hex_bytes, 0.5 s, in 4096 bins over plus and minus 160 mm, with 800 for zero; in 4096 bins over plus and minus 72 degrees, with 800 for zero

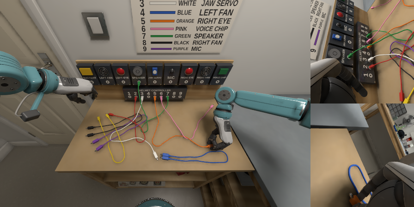R 249 475 207, -33 94 -7, 18 0 -98, 0, tips 14 40 124, 15 64 126, 6 36 72. L -267 297 312, -24 91 35, -82 0 -57, 11, tips 16 -29 124, 15 -66 126, 6 -43 74. Base. Head 0 46. Camera 493, 0 72 70, 100 0 0

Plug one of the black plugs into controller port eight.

800800800800800800DD180D74080A7FD8547F680183380B800800800800800800E43800800800800800800800800800800800800800800
